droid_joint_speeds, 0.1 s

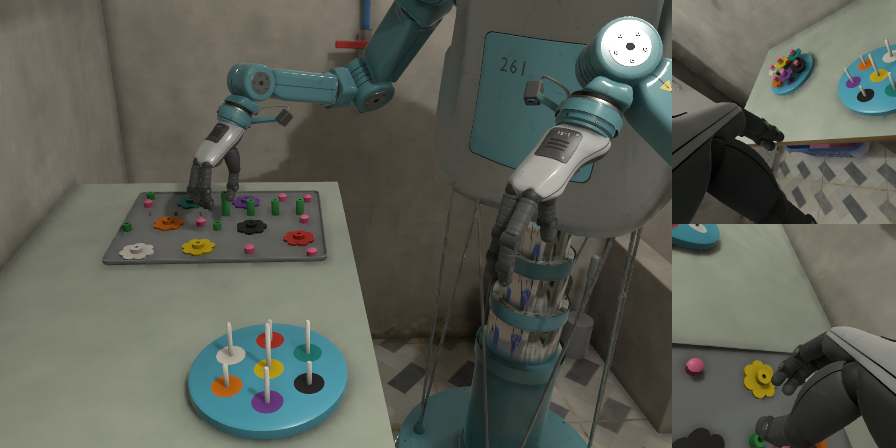R joints -13 37 24 109 48 -65 -12, 382 -454 860, 0 0 -100, 100 8 0, 34, tips 15 22 124, 24 71 126, 7 71 125. L joints 37 29 -47 139 17 -113 58, 388 132 990, 0 0 -100, -100 0 0, 96, tips 15 12 123, 21 -106 124, 4 -106 125. Torso joints 353. Base. Camera 931 357 1290, -65 -61 -44, -69 72 2

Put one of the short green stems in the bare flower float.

[-0.09, 0.01, 0.04, -0.29, 0.16, 0.22, -0.34, 0.64, 0.000, 0.000, 0.000, 0.000, 0.000, 0.000, 0.000, 0.000, 0.000, 0.00, 0.00, 0.00, -0.01, 0.00, 0.01, 0.00, 0.00, 0.000, 0.000, 0.000, 0.000, 0.000, 0.000, 0.000, 0.000, 0.000, 0.000, 0.000, 0.000, 0.00]
